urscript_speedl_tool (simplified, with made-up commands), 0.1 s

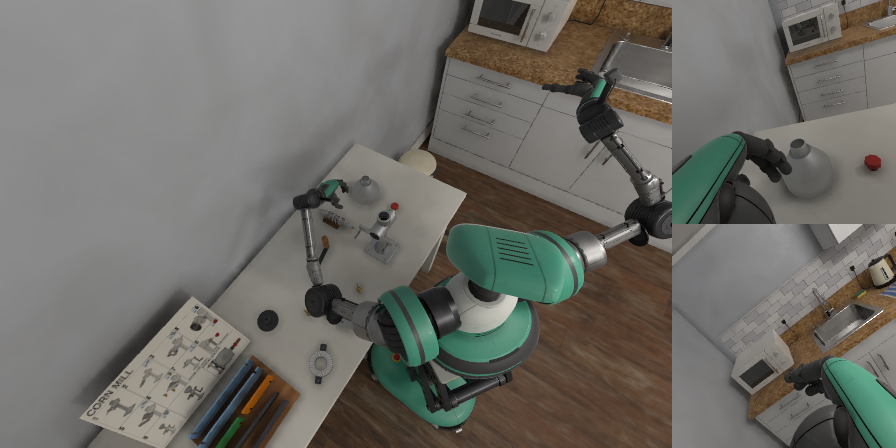R 563 632 793, -41 27 87, 91 2 42, 96, tips 15 -12 123, 21 106 124, 4 106 125, -13 107 122, -28 104 102. L -73 1055 740, 39 92 9, -27 20 -94, 53, tips 15 -13 124, 24 -81 125, 7 -81 125, -10 -40 67, -21 -39 60. Base. Camera 1257, -8 86 51, 100 9 0

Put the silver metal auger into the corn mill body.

right: speedl(in_tool([0.000, 0.000, 0.000, 0.00, 0.00, 0.00]), a=5)
right: rq_move(0)
right: set_thumb([0.000, 0.000, 0.000])
right: set_index([0.000, 0.000, 0.000])
right: set_middle([0.000, 0.000, 0.000])
right: set_ring([0.000, 0.000, 0.000])
right: set_little([0.000, 0.000, 0.000])
left: speedl(in_tool([-0.085, 0.028, 0.070, -0.20, -0.51, 0.49]), a=5)
left: rq_move(113)
left: set_thumb([0.000, 0.000, 0.000])
left: set_index([0.000, 0.000, 0.000])
left: set_middle([0.000, 0.000, 0.000])
left: set_ring([0.000, 0.000, 0.000])
left: set_little([0.000, 0.000, 0.000])
set_base([0.000, 0.000, 0.00])
